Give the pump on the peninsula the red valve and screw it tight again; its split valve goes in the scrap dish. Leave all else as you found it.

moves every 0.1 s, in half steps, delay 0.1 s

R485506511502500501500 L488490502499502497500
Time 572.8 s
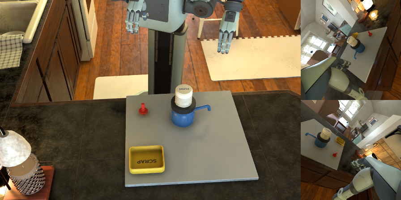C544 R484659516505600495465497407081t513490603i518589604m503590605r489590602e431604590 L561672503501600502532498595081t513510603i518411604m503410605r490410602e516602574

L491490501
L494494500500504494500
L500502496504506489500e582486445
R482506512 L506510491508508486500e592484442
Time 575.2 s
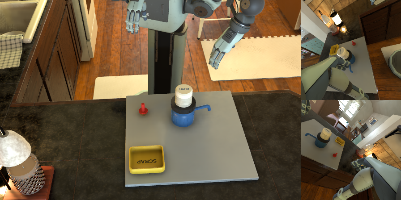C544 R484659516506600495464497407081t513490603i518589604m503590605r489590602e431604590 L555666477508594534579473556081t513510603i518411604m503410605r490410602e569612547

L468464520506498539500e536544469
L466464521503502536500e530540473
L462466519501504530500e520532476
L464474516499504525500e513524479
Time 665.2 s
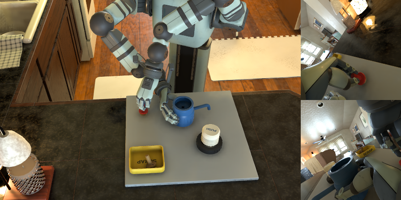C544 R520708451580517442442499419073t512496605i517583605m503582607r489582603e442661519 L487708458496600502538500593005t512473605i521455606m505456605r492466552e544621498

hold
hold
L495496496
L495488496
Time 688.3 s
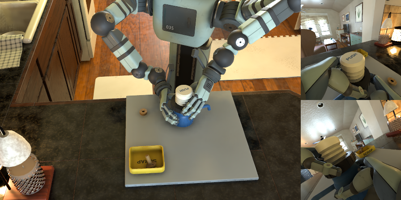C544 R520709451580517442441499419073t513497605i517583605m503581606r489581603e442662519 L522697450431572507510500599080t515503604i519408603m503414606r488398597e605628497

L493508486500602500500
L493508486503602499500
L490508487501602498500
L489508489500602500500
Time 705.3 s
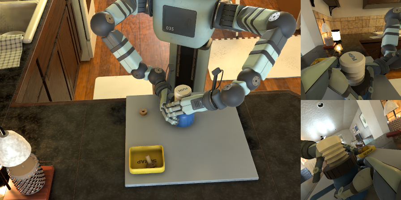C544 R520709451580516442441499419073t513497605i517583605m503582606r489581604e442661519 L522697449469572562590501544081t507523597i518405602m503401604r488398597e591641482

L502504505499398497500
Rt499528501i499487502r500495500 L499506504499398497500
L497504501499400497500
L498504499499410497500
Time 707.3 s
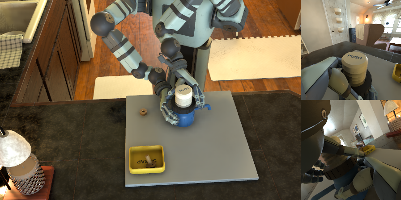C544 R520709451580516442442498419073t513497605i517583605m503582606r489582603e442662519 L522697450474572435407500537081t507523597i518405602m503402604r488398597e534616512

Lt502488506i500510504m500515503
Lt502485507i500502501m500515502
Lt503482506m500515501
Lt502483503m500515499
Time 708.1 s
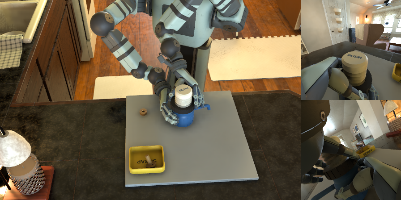C544 R520709451580516442442499419073t512497605i517583605m503582606r489582604e442662519 L522697451474572436407500538079t511508603i519414605m503418607r488398597e534616512

Lt505469500
Lt503470500m500517500
L497500492500504500500
L499500491500524500500
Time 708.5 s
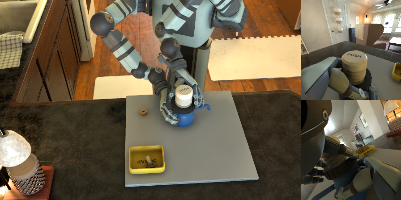C544 R520709451580517442442499419073t513497605i517583605m503582606r489582604e442662519 L522697451474572436408500538078t514505604i519413605m503416607r488398597e534616512

L502502490500548500500
L504502489501566498500
L503504488501576498500
L501504487500576500500
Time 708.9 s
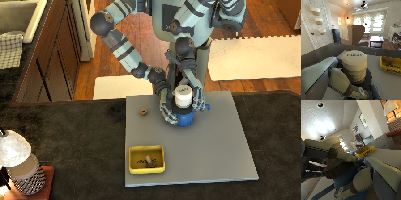C544 R520709451580517442441499419073t514497605i517583605m502582606r489582604e442662519 L522697451452572451428500570078t515505604i518413605m502416607r488398597e545612509

L498504488500566500500
L496502488500560500500
L494502489498558499500
Rt496528501i499485502m502486499r501495501 L494502487498560499500
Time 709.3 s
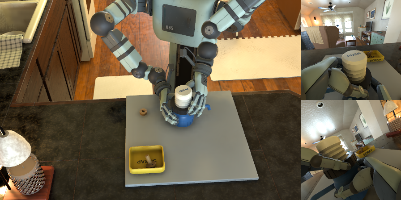C544 R520709451580517442441499419073t514497605i517584605m502582606r489582604e442662519 L522697450434572479469499595078t516504604i519412604m502415607r488398597e579614500

L494502487498566499500
L494502487500570500500
L492502488499580502500
L490502487499594502500
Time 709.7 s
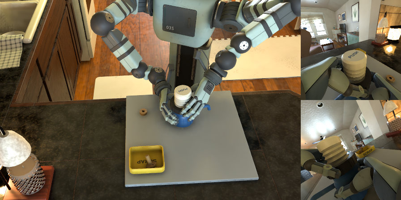C544 R520709451579517442441499419073t513497605i517584605m503582606r489582604e441662520 L523698450432572513517499598078t516504604i519412604m502415607r488398597e606629497

L490502487499602502500
L489502489500604500500
L488502491500604500500
L488502493499602502500
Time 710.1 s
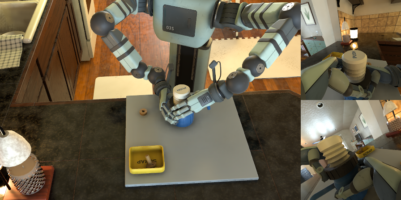C544 R520709451580516442441499419074t512497605i517584605m503582606r489582604e441661520 L522698449458572555579500561078t516503604i518411604m502414607r488398597e602637489

L489502496499590502500
L490504498500574500500
L493502501500546500500
hold
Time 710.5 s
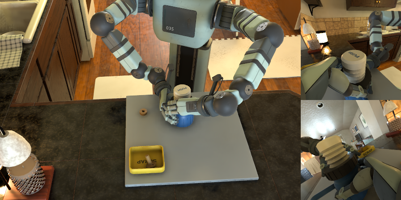C544 R520709451580516442441499419074t511497605i517583605m503582606r490582604e442661519 L522698449496572569600500506078t515503604i518411604m502414607r488398597e582647477

L497502501
L497502501500502500500
Lt499485501i501502501m500506501
Rt501528501r500495501 L494502498t495512497i501491496m500487497
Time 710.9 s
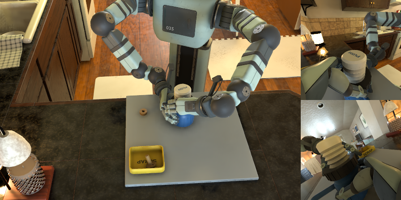C544 R520708451580516442441498419074t510497605i517583605m503582606r490583604e442661519 L522698449498572569600500502078t515503604i518411604m502414607r488398597e579649476

Lt495515495i501493497m500485496
Lt496516495i501494497m501485496
Lt498516491i500496498
Lt499510495i500499500m501500500
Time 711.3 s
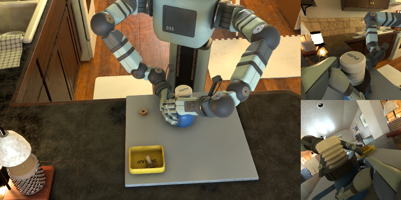C544 R520709451580516442441498419073t511497605i517583605m503582606r489583604e442661519 L522698449498572569600500502081t510516601i519403601m502399603r488398597e579649476

Lt500507496m501503501
Rt502528501 Lt500503499i499502501m501504501
Lt500501500
hold
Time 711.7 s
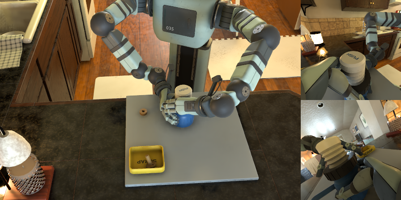C544 R520709451580516442441499419073t511497605i517583605m503582606r489583604e442661519 L522698449498572569600501502081t510521598i519404601m503401604r488398597e579649476

hold
L499504497500474500500
L501502498500446500500
L506500500500424500500
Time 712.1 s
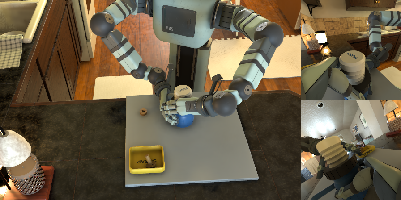C544 R520709451580516442441499419073t512497605i517583605m503582606r489582604e442661519 L522698449489572569599501515081t510520599i518405602m503402604r488398597e582647477

L506502502500408500500e642462571
L503502503499400497500
L500504504499398497500t500502499
L497506503499398497500
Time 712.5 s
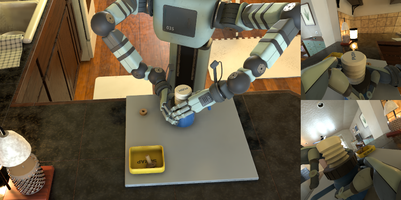C544 R520709451580516442441499419073t512497605i517583605m503582606r489582604e442661519 L523697449448572547567500574081t510521599i518405602m503402604r488398597e603637489

L497506503499400497500
L496504499499410497500e532484539
Rt502528501r500496500 L497500497499420497500e508480523
L500500496499428497500e482474512
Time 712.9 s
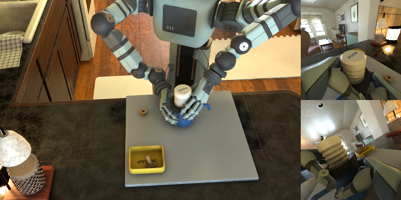C544 R520709451580516442441498419073t512497605i517583605m503582606r489582604e442661519 L522698450431572504504499600081t510521599i518405602m503402604r488398597e606629496

L498500495498434499500
L497500497498438499500
Rr501495501 L496498500500440500500e407452528
L494498500500436500500
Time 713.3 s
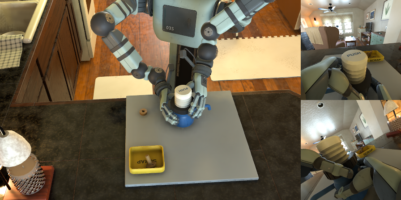C544 R520709451580516442441499419073t513497605i517583605m503582606r489582604e442661519 L522698450437572472459500591081t510521598i518405602m503402604r488398597e580616497

L494500498500428500500
L494500498500424500500
L494500498498428499500
L493502497498434499500e444506532
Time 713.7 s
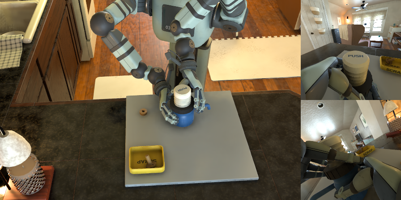C544 R520709451580516442441498419073t513497605i517583605m503582606r489582604e442661519 L522697451459572444420500559081t510522598i518405602m503402604r488398597e547613506

L493504495500458500500e478498523
L495502496500484500500e516488504
hold
L498502495501500498500
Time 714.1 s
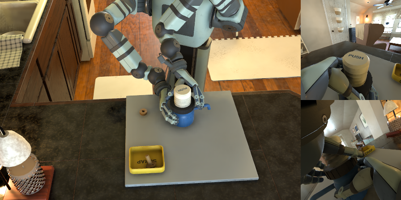C544 R520709451580516442441499419073t513497605i517583605m503582606r489582604e442662519 L522697450474572435407500537081t510522598i518405602m503402604r488398597e534616511

hold
L493502495
L493502497t500498501i500504502m500504501
Lt501490504i500505502m500514503
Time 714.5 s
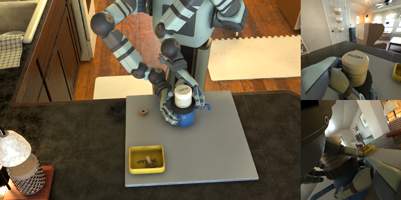C544 R520709451580516442442498419073t513497605i517583605m503582606r489582604e442662519 L522697450474572436407500537081t510522598i518405602m503402604r488398597e534616511

Lt502482506i500511504m500515503
Lt503481505i500510503m500515502
Rt499528501r500496500 Lt502487503i500509502m500515500
Lt498492502i500509502m500515500
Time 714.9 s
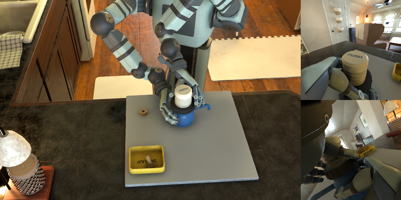C544 R520709451580516442441498419073t513497605i517583605m503582606r489582604e442662519 L522697450474572436407500537081t512509603i518414605m503417607r488398597e534616511

Li500513502m500515499
Li499515502m500515499
Li499515501m500515499
Li499515501m501515499
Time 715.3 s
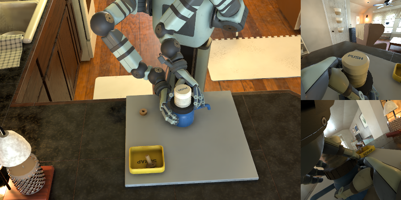C544 R520709451580516442441498419073t513497605i517583605m503582606r489582603e442662519 L522697450474572436407500537079t510512602i518421606m503421607r488398597e534616511

Li499515501
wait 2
L494502493500526500500
L497504490500554500500
Rr501495501 L500504489500568500500
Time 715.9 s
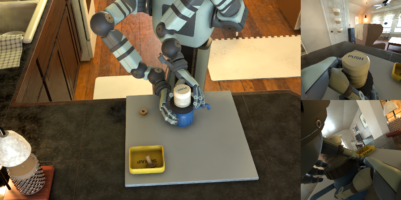C544 R520709451580516442441498419073t513497605i517584605m503582606r489582603e442662519 L522697450470572437410501544079t510513602i518422606m503421607r488398597e536615511

L498506488503572499500
L496506490503572499500
L494504489500566500500
L493504491500560500500
